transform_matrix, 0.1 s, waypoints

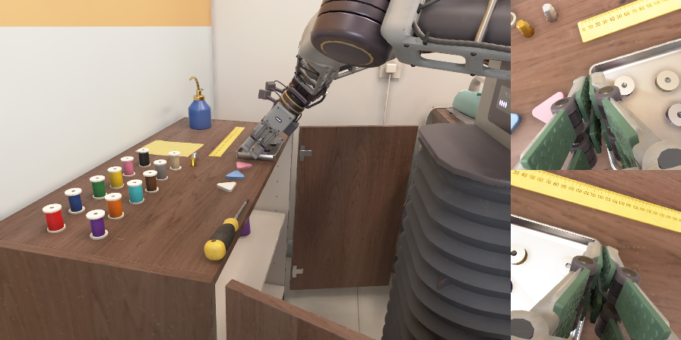R 601 -403 858, 61 0 -80, 0 -100 0, 2. L 596 -246 856, 62 0 -78, -1 -100 0, 2. Camera 388 639 1160, 21 -90 -37, -97 -23 1
right matrix: 0.795 -0.003 0.607 0.601 -0.003 -1.000 -0.001 -0.403 0.607 -0.001 -0.795 0.858; gripper: 0.002
left matrix: 0.785 -0.007 0.620 0.596 -0.005 -1.000 -0.004 -0.246 0.620 0.000 -0.785 0.856; gripper: 0.002

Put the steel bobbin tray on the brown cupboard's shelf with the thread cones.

right matrix: 0.795 -0.003 0.606 0.601 -0.001 -1.000 -0.003 -0.404 0.606 0.002 -0.795 0.862; gripper: 0.000
left matrix: 0.783 -0.008 0.621 0.596 -0.006 -1.000 -0.005 -0.246 0.621 0.000 -0.783 0.860; gripper: 0.000
